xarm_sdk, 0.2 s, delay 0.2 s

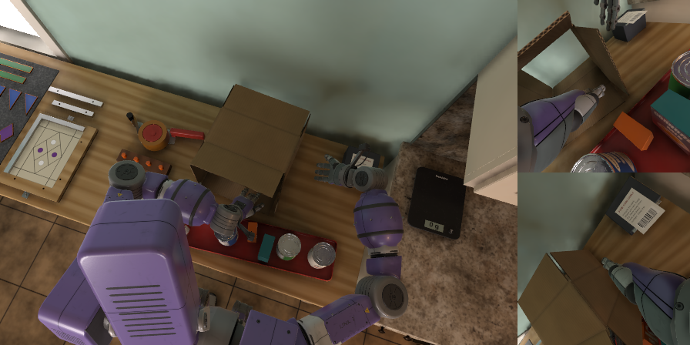R 573 -168 226, 4 97 -23, 29 -23 -93, 28, tips 55 104 75, 27 141 101, 4 153 102, -18 145 97. L 370 -19 77, -22 3 -98, -97 12 22, 24, tips 56 -104 74, 26 -144 97, 8 -141 114, -18 -145 97. Base. Camera 151 -141 1219, 33 10 -94, 31 -95 1
right.set_servo_cartesian([572.8, -167.7, 226.0, -103.6, -16.8, 1.7])
right.set_gripper_position(252)
right.move_thumb(55.4, 103.7, 74.8)
right.move_index(26.5, 140.7, 100.5)
right.move_middle(4.2, 153.5, 101.8)
right.move_ring(-18.0, 144.6, 97.2)
left.set_servo_cartesian([369.7, -18.8, 77.3, 167.4, 0.1, -97.3])
left.set_gripper_position(208)
left.move_thumb(55.7, -104.0, 74.0)
left.move_index(26.3, -143.6, 96.8)
left.move_middle(8.2, -141.4, 113.6)
left.move_ring(-18.1, -144.9, 97.4)
base.move(0.0, 0.0, 0.0)

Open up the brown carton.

right.set_servo_cartesian([572.1, -164.9, 220.8, -102.9, -19.0, 2.0])
right.set_gripper_position(253)
right.move_thumb(55.5, 103.6, 74.9)
right.move_index(26.9, 143.5, 96.9)
right.move_middle(4.2, 153.4, 101.9)
right.move_ring(-17.9, 145.3, 96.4)
left.set_servo_cartesian([346.1, -2.5, 155.7, 168.5, -2.4, -95.0])
left.set_gripper_position(257)
left.move_thumb(55.0, -103.7, 74.0)
left.move_index(26.4, -143.5, 97.0)
left.move_middle(4.3, -153.5, 102.0)
left.move_ring(-17.8, -145.0, 97.4)
base.move(0.1, -0.1, 0.0)
